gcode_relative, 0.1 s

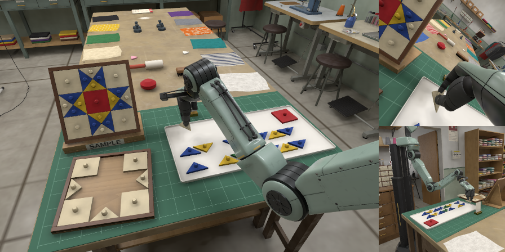R 706 -128 86, 0 -1 -100, 82 -57 0, 0, tips 20 42 148, 21 70 150, 8 53 79, -14 50 71. Base. Camera 245 339 583, 53 -57 -63, -73 -69 0

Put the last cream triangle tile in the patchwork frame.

G91 G1 X4.1 Y12.1 Z-0.1 A0.2 B0.2 C4.0 S0.4
M100 (ring) 0.0 0.4 -1.0
